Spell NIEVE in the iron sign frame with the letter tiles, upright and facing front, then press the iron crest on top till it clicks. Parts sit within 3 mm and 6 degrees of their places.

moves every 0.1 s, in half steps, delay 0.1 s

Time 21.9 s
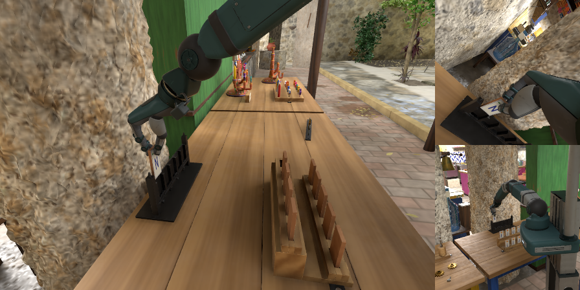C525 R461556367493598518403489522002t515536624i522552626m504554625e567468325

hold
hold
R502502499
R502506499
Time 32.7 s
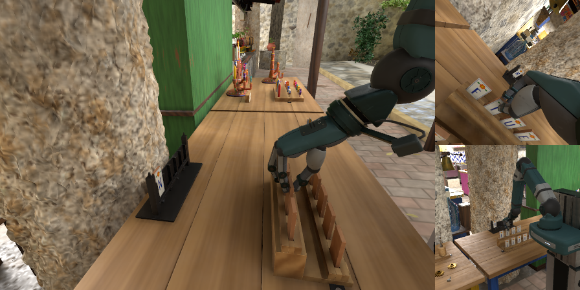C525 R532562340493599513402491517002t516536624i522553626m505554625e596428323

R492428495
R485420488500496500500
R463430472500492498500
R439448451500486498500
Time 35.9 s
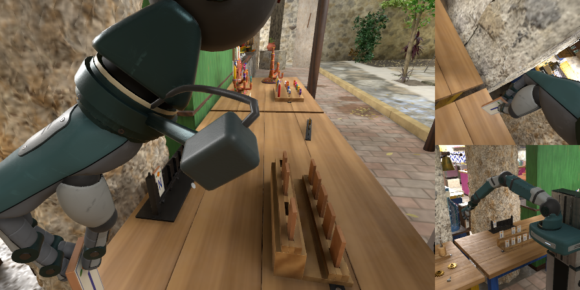C525 R471542286490599509403492479002t516536625i522552626m505554625e581447298

R512500501
R504500500
hold
hold
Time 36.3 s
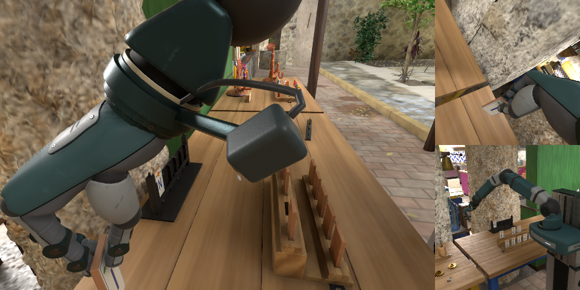C525 R474542287491599509402493479002t516536625i521552626m505554625e581446298

hold
B497500498
B489500491
B477500481
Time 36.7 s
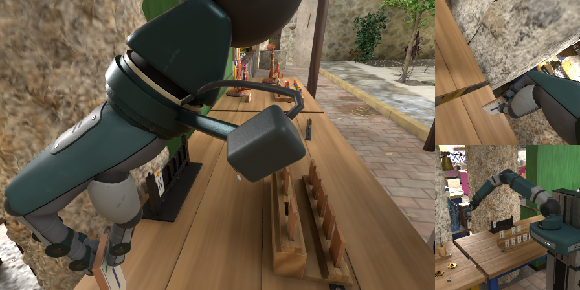C525 R474543290492599509402494480002t516536625i521552626m505554625e581446300

B465501471
R502496506 B455501462
R502498504 B446502455
B439503449
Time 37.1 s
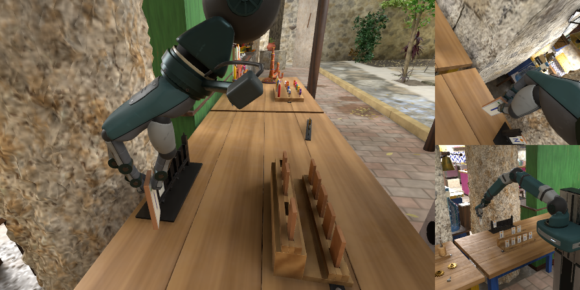C525 R478542327493599510401494491002t516536625i521552626m505554625e586446326

R502498504 B434503444
B432503443
B433503443
B436503444
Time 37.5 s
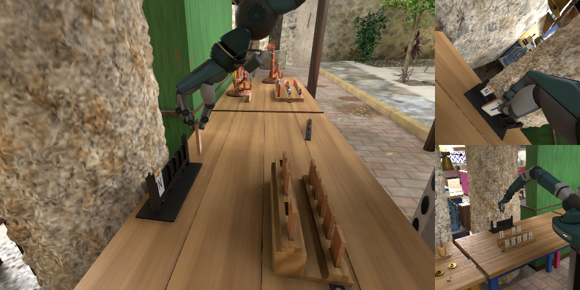C525 R492542384494599511400494508002t516536625i521552626m505554625e598446365

R500500498 B440503449
B447503455
B457502463
R499500496i499487494m500497499 B467501473
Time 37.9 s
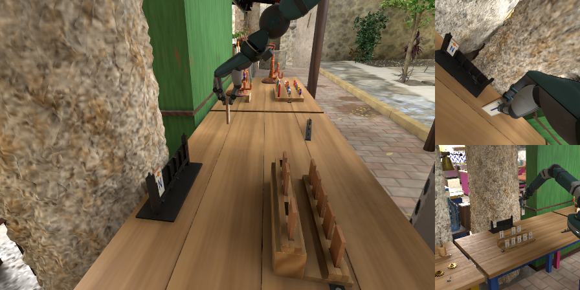C525 R510542429496599511403493521002t516536625i521552626m505554625e612446394

B479501484
R498500494
B504501498
B517501499
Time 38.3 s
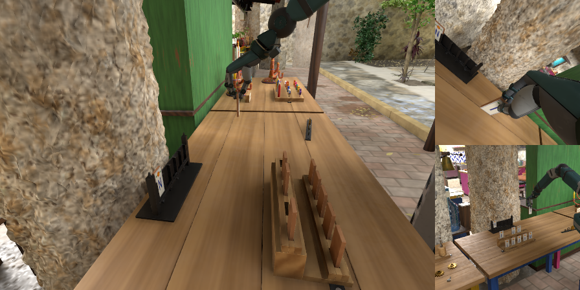C525 R514542436496599511403493523002t516536625i523551625m505554626e616446400

R498500501502500499500 B529500497
B539500495
B548500496
R499500498 B557500498
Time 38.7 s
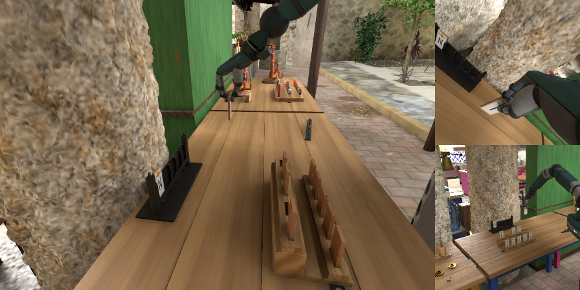C525 R504542425496599512403493523002t516536625i523551625m505554626e606446388

B563500498
B567500499
B568500499
B568500499
